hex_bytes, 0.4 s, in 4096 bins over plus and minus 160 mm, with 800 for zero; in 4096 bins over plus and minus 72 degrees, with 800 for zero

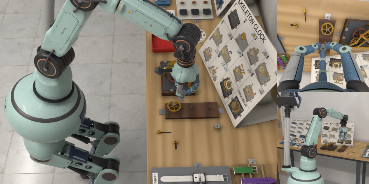R 114 1182 1047, 0 100 1, 44 -1 90, 14, tips 0 -14 147, 13 8 146, -13 7 146. Base. Camera 1315, -3 75 66, 100 4 0

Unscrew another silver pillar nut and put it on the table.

4AC4EC88D7FC806CF6FF9800800800800800800800800800800800800
